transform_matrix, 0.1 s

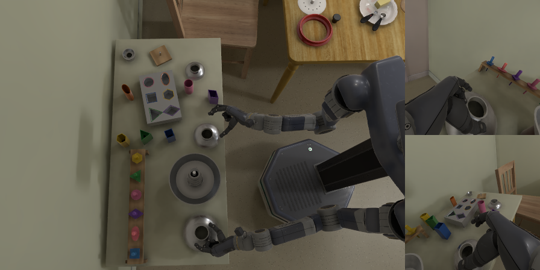R 485 -328 128, 78 8 -63, 10 -99 0, 87, tips 15 -5 125, 24 98 126, 6 97 126, -10 40 66, -21 39 60. L 669 76 58, 48 -66 -59, -81 -59 0, 54, tips 15 0 124, 15 -94 125, 6 -43 75, -10 -40 66, -21 -39 59. Base. Camera 675 33 1499, -8 -24 -97, -95 31 1
right matrix: 0.622 0.103 0.776 0.485 0.066 -0.995 0.079 -0.328 0.780 0.002 -0.626 0.128; gripper: 0.087; thumb: 0.015 -0.005 0.125; index: 0.024 0.098 0.126; middle: 0.006 0.097 0.126; ring: -0.010 0.040 0.066; little: -0.021 0.039 0.060
left matrix: 0.345 -0.809 0.476 0.669 -0.473 -0.588 -0.656 0.076 0.810 0.001 -0.586 0.058; gripper: 0.054; thumb: 0.015 0.000 0.124; index: 0.015 -0.094 0.125; middle: 0.006 -0.043 0.075; ring: -0.010 -0.040 0.066; little: -0.021 -0.039 0.059
base: 0.000 0.000 0.000

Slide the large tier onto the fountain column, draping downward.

right thumb: 0.015 -0.004 0.125; index: 0.023 0.097 0.126; middle: 0.006 0.098 0.126
left matrix: 0.344 -0.808 0.477 0.673 -0.473 -0.589 -0.656 0.070 0.811 0.000 -0.585 0.046; gripper: 0.046; thumb: 0.015 -0.007 0.125; index: 0.015 -0.087 0.126; middle: 0.006 -0.043 0.073; ring: -0.010 -0.040 0.065
